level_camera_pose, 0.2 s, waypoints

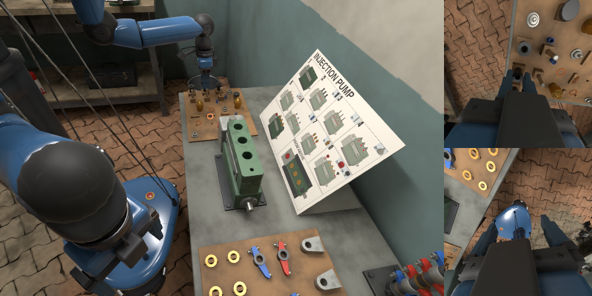R -136 408 124, 0 100 0, -56 0 -83, 94. L -54 534 842, 0 100 0, 17 0 -98, 24. Base. Camera 590, 2 74 67, 100 -3 0
R466602281500600500444500417094 L487634461500600500517500402024 B500500500

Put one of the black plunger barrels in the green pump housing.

L487629460500600499517499402019
